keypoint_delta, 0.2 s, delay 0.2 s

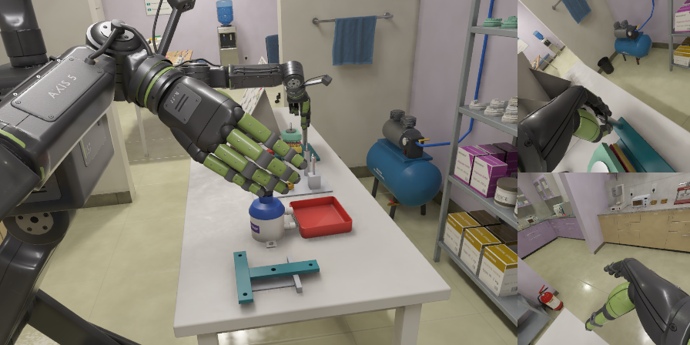R 7 168 444, 70 66 28, 36 0 -93, 96, tips 15 -12 123, 21 106 124, 4 106 125, -13 107 122, -28 104 102. L 136 406 1301, 4 100 2, -22 3 -98, 10, tips 14 -30 124, 24 -55 126, 6 -56 125, -10 -40 62, -21 -40 56. Base. Camera 497, -2 41 91, 100 6 0

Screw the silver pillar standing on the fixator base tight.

R500500500500500500500500500t500500500i500500500r500500500l500500500 L500500500498500493501500508t500505500i503496500m497496500r500500502l500500502 B500500500
